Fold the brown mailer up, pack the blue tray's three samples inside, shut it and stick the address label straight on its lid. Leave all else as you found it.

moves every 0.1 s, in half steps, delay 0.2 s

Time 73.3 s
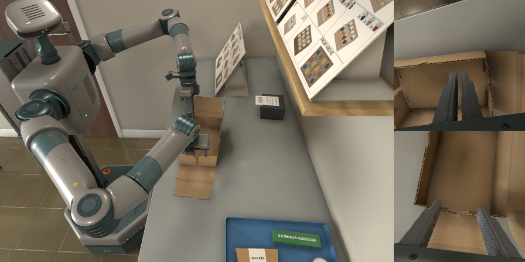C544 R490691418507591541599499485064e430639327 L479684473501598478516522596000e458609570

L469544647451502516500e367602701
L492564645449502515500e362612671
L512576638452500512500e369604633
L549568598465500509500e427580566
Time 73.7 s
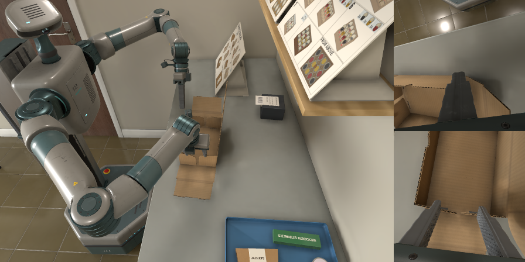C544 R490691418507591541599499485064e430639327 L472689494494589455514545588000e436625604

L586548544478500506500e499554498
L628518489489498496500e554530450
L656496454492492491500e579514426
L653476432494484481500e576500426
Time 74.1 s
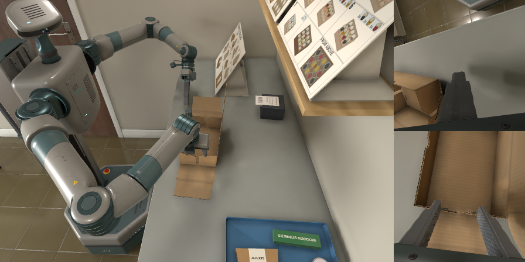C544 R490691418507591541599499485064e430639327 L484699509491577437512563576000e429636610

L639460419495480476500e566488432
L606456418493476471500
L577460425491474471520
L547470432489474472500
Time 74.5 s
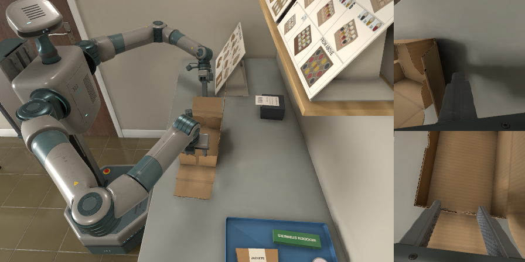C544 R490691418507591541599499485064e430640327 L506696500503576435512565575000e441635599

L527478434490476474528
L510486433493480477500
L498490430494482478512
L488498425497484481500
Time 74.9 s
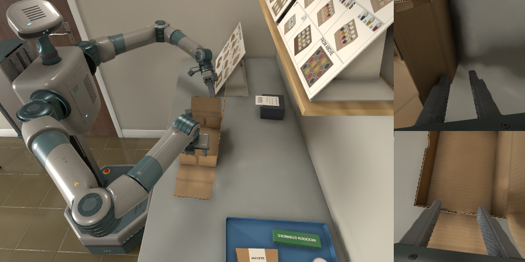C544 R490691418507591541599499485064e430640327 L515691489524570433511566574038e443633597

L483502422497484481500
L481510426508486479500
L484520437523486475504
L489530448539484466500
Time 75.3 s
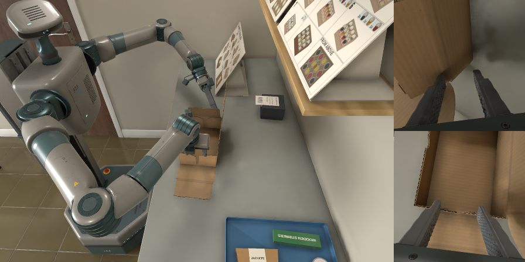C544 R490691418507591541599499485064e430640327 L515691478539566436511566574049e447631592

L495540464552482460500
L500548482556482454500
L506548498554484450487
L506544513556488451500
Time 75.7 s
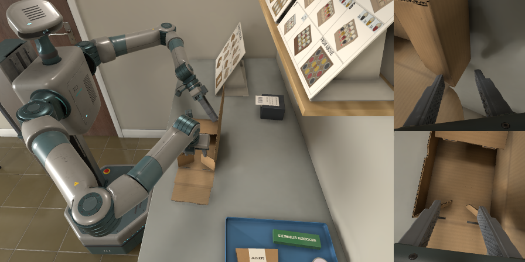C544 R490692418507591541599499485065e430640327 L513695470557569455514545588054e455635579

L507536520561492455484
L507522526550494467500
L506528534534494484472
L507526539
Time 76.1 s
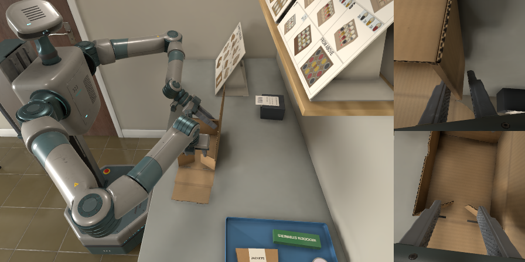C544 R490692418507591541599499485064e430640327 L514700469577560479518511598028e462638563

R500512503 L506528532
L505536527
L504546520511496504490
L504550520510496505490
